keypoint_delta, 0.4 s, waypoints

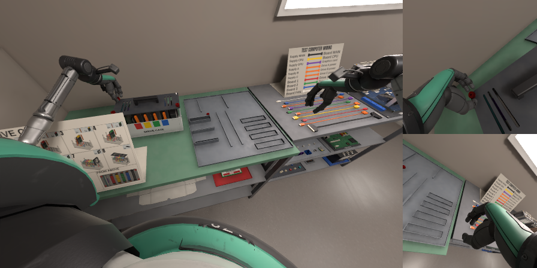R 433 335 418, 1 100 -1, 2 1 100, 28, tips 15 25 124, 24 68 125, 7 68 126, -10 40 66, -21 39 60. L -412 384 560, -1 100 0, 14 0 -99, 25, tips 15 -26 124, 24 -66 125, 6 -66 125, -10 -40 63, -21 -39 57. Base. Head 17 49. Camera 571, -1 77 64, 100 1 0

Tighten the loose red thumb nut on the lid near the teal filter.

R500499500500501504500500495t500500500i500499500m500500500r500500500l500500500 L498501502526500527477500472t500495500i500504500m501505500r500500503l500500501 B500500500 E500499
